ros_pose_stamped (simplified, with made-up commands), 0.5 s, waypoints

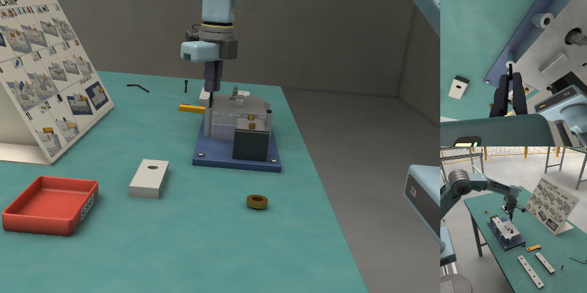R 607 -87 120, -1 -1 -100, -65 -76 2, 8. Base. Camera 571 902 317, 1 -95 -31, -100 -4 8
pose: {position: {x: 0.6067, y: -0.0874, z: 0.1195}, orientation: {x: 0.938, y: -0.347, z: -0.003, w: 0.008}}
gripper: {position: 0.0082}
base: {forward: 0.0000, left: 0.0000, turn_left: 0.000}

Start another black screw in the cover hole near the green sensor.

pose: {position: {x: 0.6067, y: -0.0874, z: 0.1106}, orientation: {x: 0.938, y: -0.347, z: -0.003, w: 0.007}}
gripper: {position: 0.0004}
base: {forward: 0.0000, left: -0.0001, turn_left: 0.000}
